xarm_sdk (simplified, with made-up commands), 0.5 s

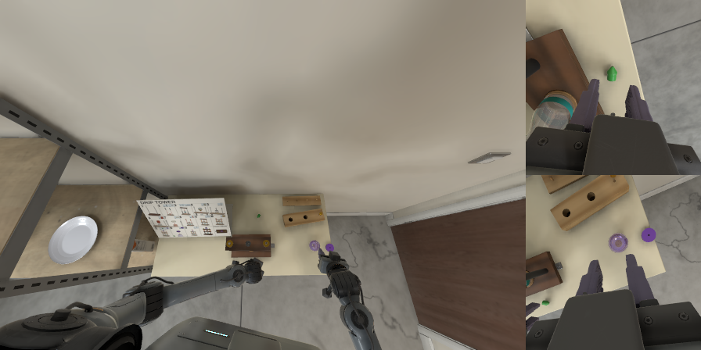R 267 -250 268, 42 0 -91, 0 -100 0, 33. L 141 39 76, -1 1 -100, -95 30 1, 37. Base. Head 11 66. Camera 218 12 1083, 40 8 -91, 19 -98 0
right.set_servo_cartesian([267.1, -249.8, 267.8, -180.0, -24.8, 0.1])
right.set_gripper_position(301)
left.set_servo_cartesian([141.4, 38.7, 76.3, 179.6, 0.2, -107.3])
left.set_gripper_position(333)
base.move(0.0, 0.0, 0.0)
head.move(11.1, 65.9)

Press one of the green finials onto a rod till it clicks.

right.set_servo_cartesian([267.3, -250.0, 267.9, -179.9, -24.8, 0.1])
left.set_servo_cartesian([142.8, 39.7, 61.0, 180.0, 0.0, -100.9])
base.move(0.0, -0.2, 0.0)
head.move(11.0, 65.9)
